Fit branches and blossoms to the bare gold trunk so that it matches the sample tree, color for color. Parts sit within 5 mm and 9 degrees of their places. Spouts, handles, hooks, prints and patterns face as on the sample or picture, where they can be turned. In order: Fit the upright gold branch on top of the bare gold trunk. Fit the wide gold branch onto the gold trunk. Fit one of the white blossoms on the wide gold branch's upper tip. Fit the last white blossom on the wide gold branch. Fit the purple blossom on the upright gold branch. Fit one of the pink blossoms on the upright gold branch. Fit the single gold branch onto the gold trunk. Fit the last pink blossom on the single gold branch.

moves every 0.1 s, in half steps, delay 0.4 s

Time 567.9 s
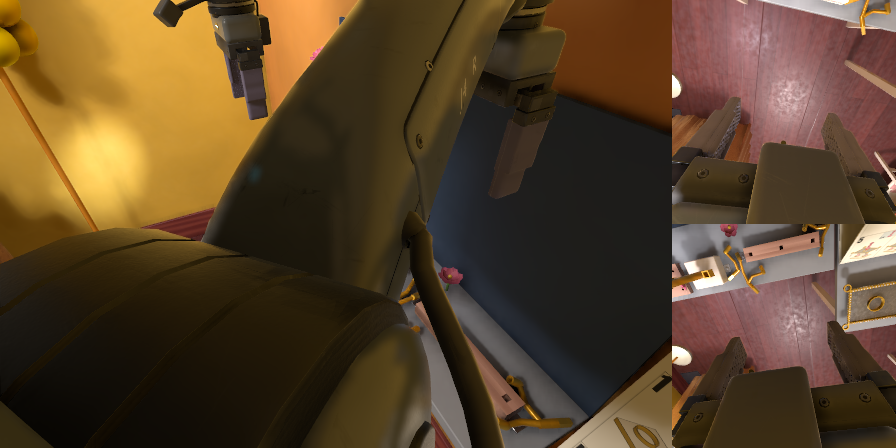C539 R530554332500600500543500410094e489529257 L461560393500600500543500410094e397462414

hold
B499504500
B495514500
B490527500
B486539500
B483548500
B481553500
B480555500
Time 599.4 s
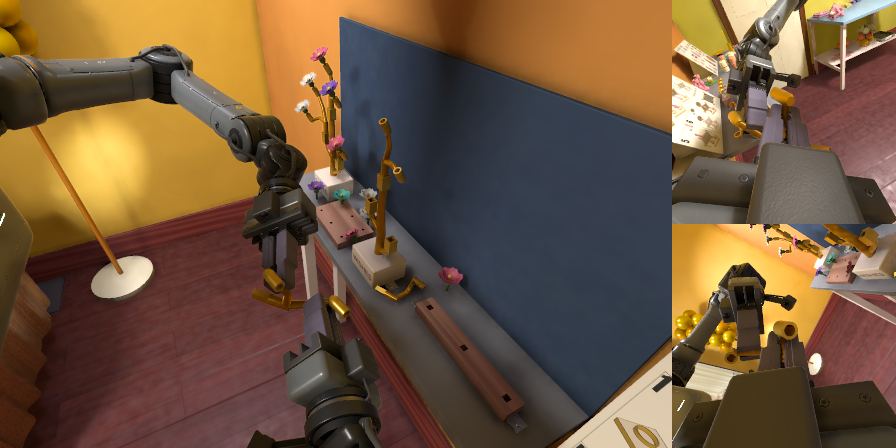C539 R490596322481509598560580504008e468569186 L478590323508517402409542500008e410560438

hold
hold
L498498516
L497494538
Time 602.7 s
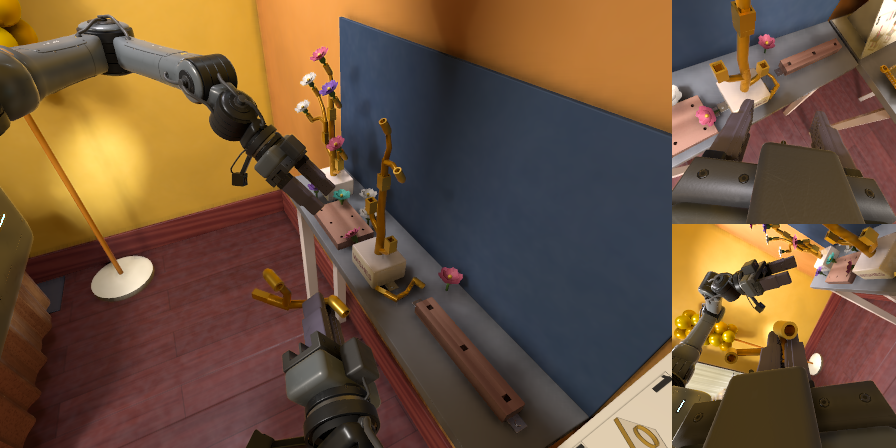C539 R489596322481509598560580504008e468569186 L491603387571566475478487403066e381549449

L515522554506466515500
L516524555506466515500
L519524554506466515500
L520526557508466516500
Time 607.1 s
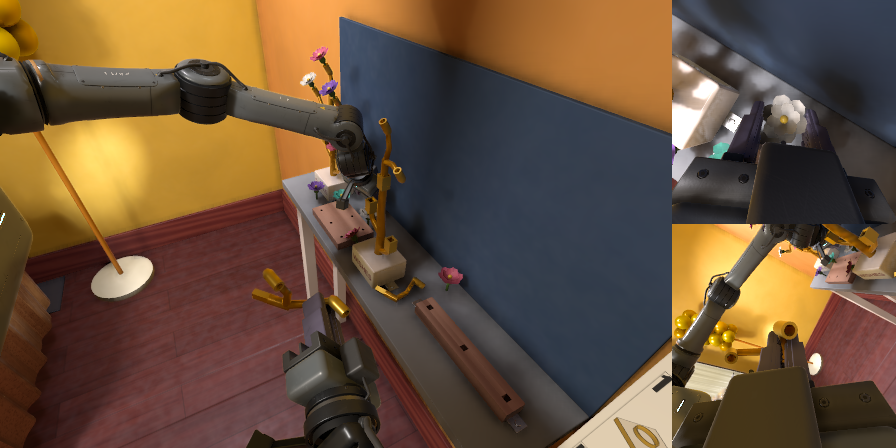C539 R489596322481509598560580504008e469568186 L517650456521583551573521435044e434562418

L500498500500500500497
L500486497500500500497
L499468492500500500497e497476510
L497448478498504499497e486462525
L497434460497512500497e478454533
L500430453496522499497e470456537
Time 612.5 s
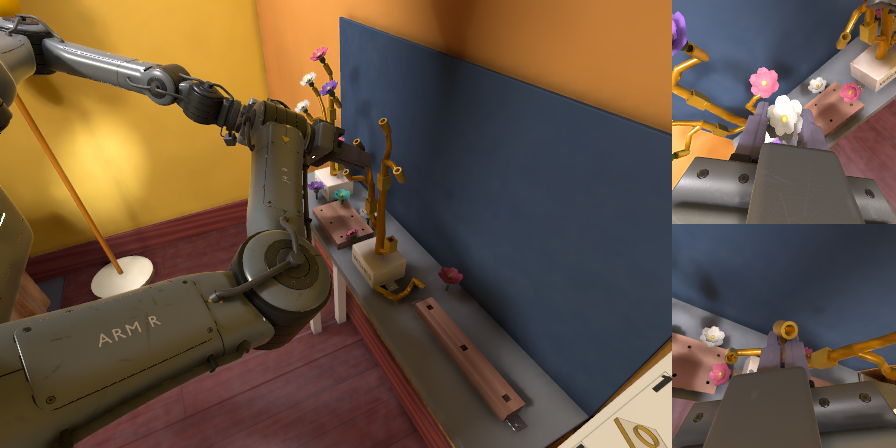C539 R511597410584548526553438443008e480575309 L474600441586549513481555419036e341547445

hold
R501514498
R501518498
R501510498
R501500498
hold
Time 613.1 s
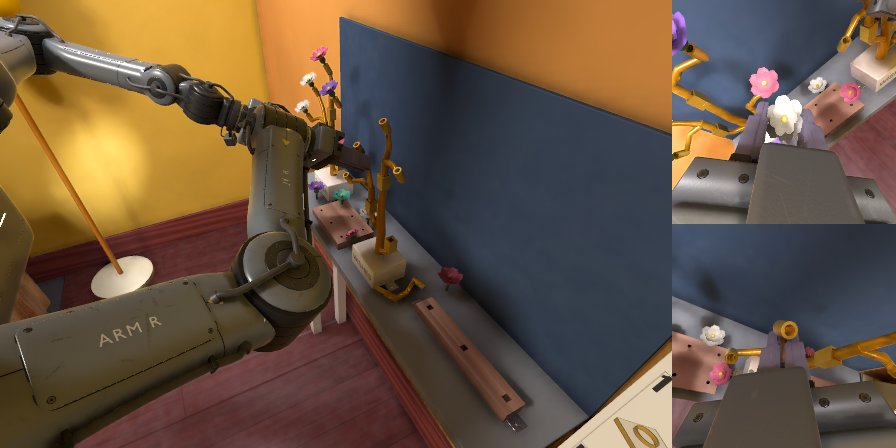C539 R511598410584548526553438443008e480575309 L474600441587549513481555419036e341547445

R501502498499500502519
hold
hold
R501502498500500500500
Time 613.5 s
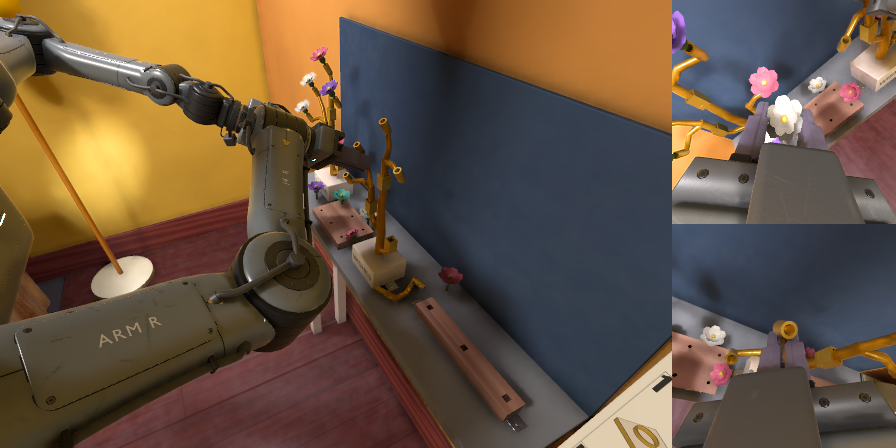C539 R511598410583549526554438443008e480575309 L474600441586549512481555419036e341547445

hold
hold
hold
hold
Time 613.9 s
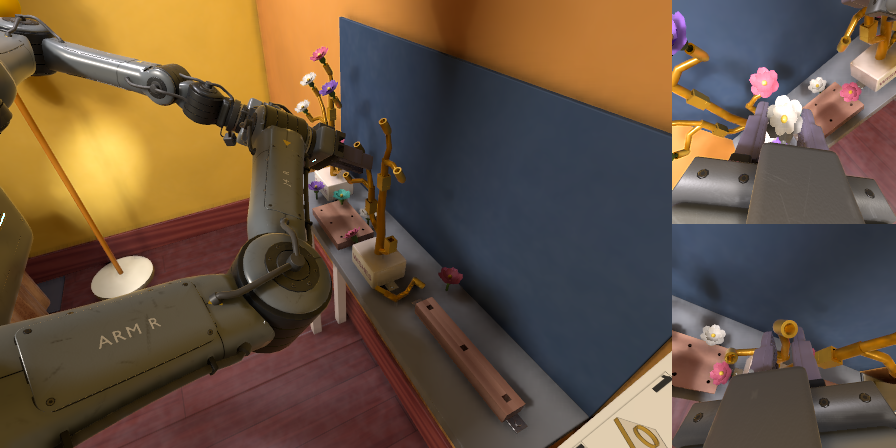C539 R511599410583549526554438443027e480575309 L474600441586549513481555419036e341547445

R485492494
R470482487
R463474470502500501500
R470472447503498502500 L501498498
R495478424508496503500 L510490490
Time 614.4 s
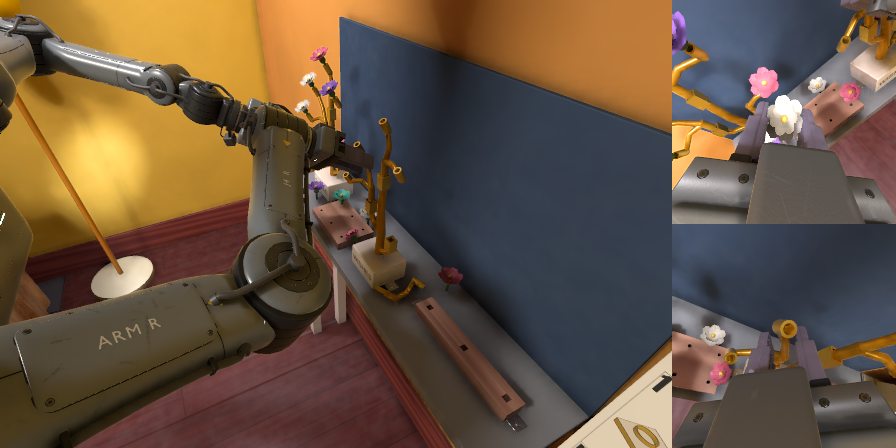C539 R511598410583549526554438443027e480575309 L474600441586549513481555419036e341547445

R520486407514496505500 L526480479
R533492402515494506500e529556402 L544466468499500502500
R538496406515492506500e521550396 L558456459498498503500
R540496407516490505500e518542389 L569454454496496505500
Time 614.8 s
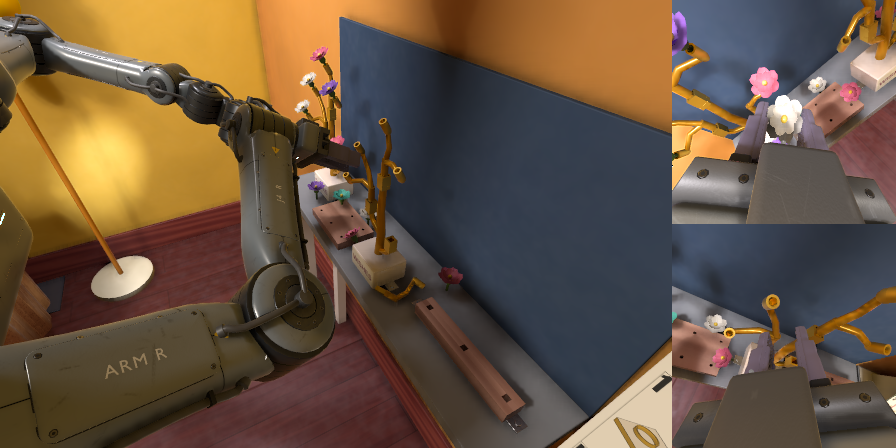C539 R504592401582549529556440442027e481581304 L474600441586549513481555419036e341547445

R540496407516490505500 L577456450495494506500e612456517
R541498408516488505500 L578458446494492508500e621454508
R543498410515488506500 L570456443495494506500e614454498
R543498410514488505500 L545454434501500498500
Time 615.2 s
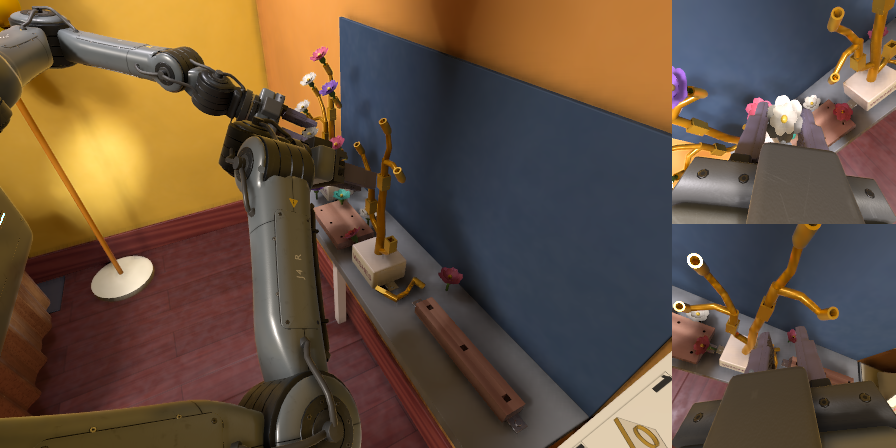C539 R510591380578549539562450439027e486593283 L485592433586550513480554418036e351544448

R540502410512486504500 L519452434507506490500
R540500410512484504500 L506476449507508490500
R541500408511486506500 L506496469505506494500
R543500410511486506500 L505504486
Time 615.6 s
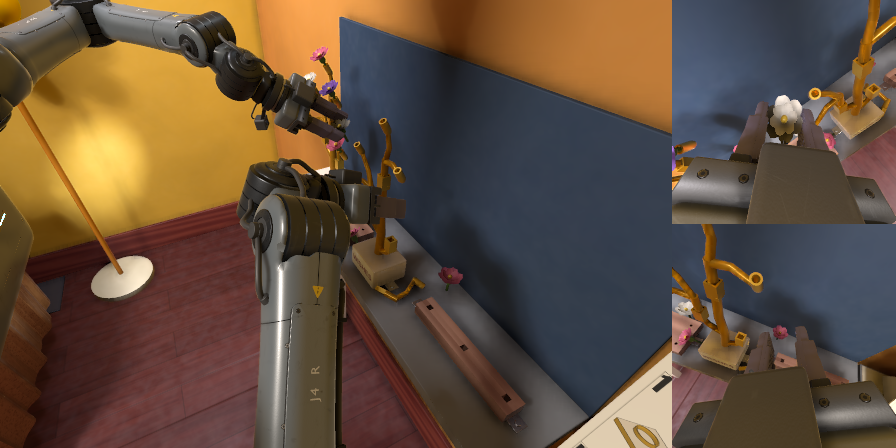C539 R519590359572546552569460440027e486601257 L501582420583554514482550416036e376535449

R544502411509486504500
R543500410508486506500
R542500411508484506500
R541500416506486505500
